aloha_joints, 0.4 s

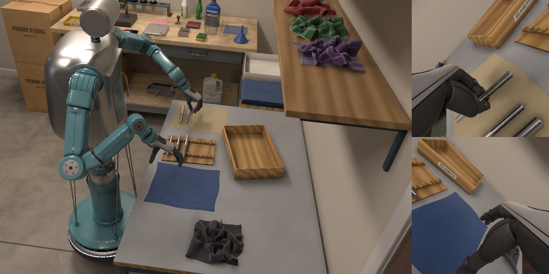R joints -6 40 7 143 31 -89 27, 358 -309 970, 0 0 -100, 100 0 0, 96, tips 15 -12 123, 21 106 124, 4 106 125. L joints 51 58 -75 109 29 -51 58, 474 260 863, 0 0 -100, -99 14 0, 0, tips 15 -38 124, 22 -53 125, 4 -54 126. Torso joints 364. Base. Camera 446 -1463 1960, 5 80 -59, 100 -2 6
[0.884, 1.014, -1.312, 1.896, 0.503, -0.895, 1.017, 0.01, 0.015, -0.038, 0.124, 0.022, -0.053, 0.125, 0.004, -0.054, 0.126, -0.112, 0.695, 0.128, 2.490, 0.545, -1.561, 0.467, 1.00, 0.015, -0.012, 0.123, 0.021, 0.106, 0.124, 0.004, 0.106, 0.125, 0.364, 0.000, 0.000, 0.000]

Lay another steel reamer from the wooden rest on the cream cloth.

[0.866, 1.045, -1.317, 1.844, 0.525, -0.805, 0.968, 0.00, 0.015, -0.039, 0.124, 0.021, -0.052, 0.125, 0.004, -0.053, 0.125, -0.112, 0.695, 0.128, 2.490, 0.545, -1.561, 0.466, 1.00, 0.015, -0.012, 0.123, 0.021, 0.106, 0.124, 0.004, 0.106, 0.125, 0.364, 0.000, 0.000, 0.000]
